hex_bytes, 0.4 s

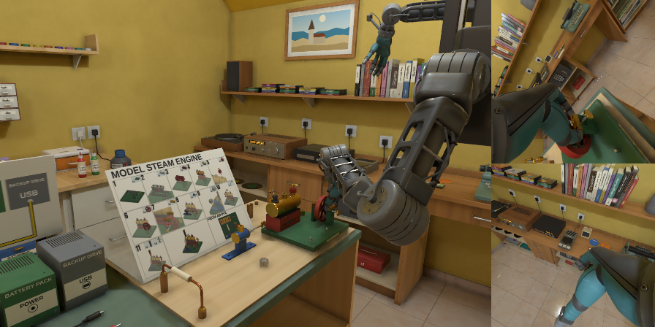R 534 -57 1549, -49 87 -2, 59 34 73, 96, tips 15 -12 123, 21 106 124, 4 106 125, -13 107 122. L 287 406 1079, -27 93 23, -68 -1 -74, 18, tips 15 -24 124, 14 -69 125, 6 -45 63, -10 -43 56. Base. Camera 503, 0 24 97, 100 -1 0

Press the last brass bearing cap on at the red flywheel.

8008008008008008000008008008008008008008008008008008008007F57FA7F2800800800D347D69AD88C7C066888C800800800800800800800800800
